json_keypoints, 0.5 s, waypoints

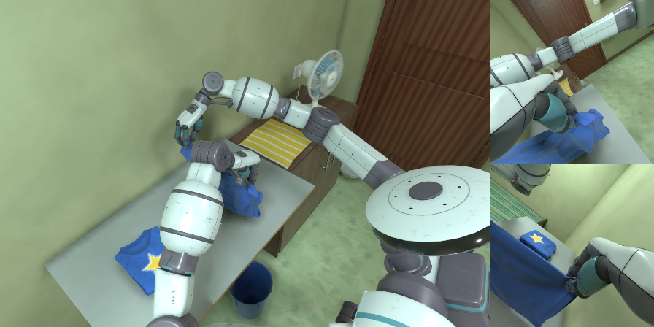R 947 -100 242, 13 24 -96, 11 96 26, 0, tips 22 45 153, 30 64 155, 6 60 154. L 630 -60 241, -1 -12 -99, 10 99 -12, 0, tips 20 -45 154, 29 -63 155, 6 -63 154. Camera 267 518 970, 40 -61 -69, -84 -54 0
{"right": {"points": [931.4, -129.2, 357.2, 945.8, -109.9, 239.2, 948.0, -90.7, 244.3], "thumb": [21.8, 44.6, 153.5], "index": [30.2, 63.6, 155.1], "middle": [6.1, 59.5, 154.1]}, "left": {"points": [631.6, -45.0, 360.1, 631.4, -49.6, 239.8, 629.4, -69.4, 242.2], "thumb": [19.9, -44.7, 154.0], "index": [28.8, -62.9, 154.9], "middle": [6.4, -63.0, 153.9]}}

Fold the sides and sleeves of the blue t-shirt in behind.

{"right": {"points": [930.0, -90.0, 403.8, 949.9, -59.1, 289.2, 951.8, -40.4, 296.3], "thumb": [25.5, 77.7, 139.6], "index": [28.3, 39.9, 144.1], "middle": [6.9, 50.3, 148.8]}, "left": {"points": [636.3, 7.8, 410.4, 634.9, -2.7, 290.5, 633.0, -22.3, 293.9], "thumb": [25.8, -80.1, 138.5], "index": [28.7, -39.2, 144.1], "middle": [7.0, -53.8, 148.5]}}
